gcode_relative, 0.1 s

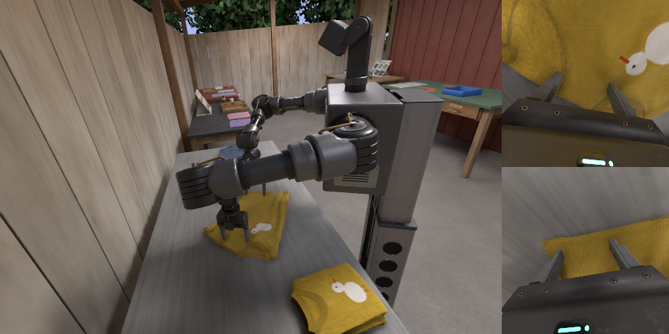R 457 -149 16, 0 -1 -100, -100 -2 0, 84. L 453 175 16, 0 0 -100, -100 -1 0, 84. Base. Camera 146 820 680, 28 -85 -45, -96 -27 -9

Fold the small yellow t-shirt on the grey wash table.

T1 G91 G1 X0.0 Y0.0 Z-1.3
T2 G91 G1 X0.0 Y-0.1 Z-0.9
